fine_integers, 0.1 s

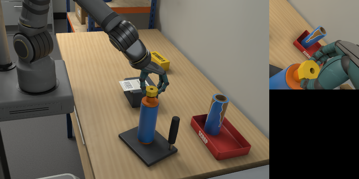R 393 -263 219, -1 0 -100, 100 -2 -1, 33, tips 11 17 104, 20 62 105, 5 63 105. Base. Camera 71 -967 707, 30 79 -54, 95 -30 8
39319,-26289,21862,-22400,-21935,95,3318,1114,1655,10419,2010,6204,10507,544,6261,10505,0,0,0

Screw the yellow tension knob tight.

39224,-26214,21950,-26896,-16256,58,1916,1514,2555,10319,1910,5604,10507,544,5761,10405,10,12,-2
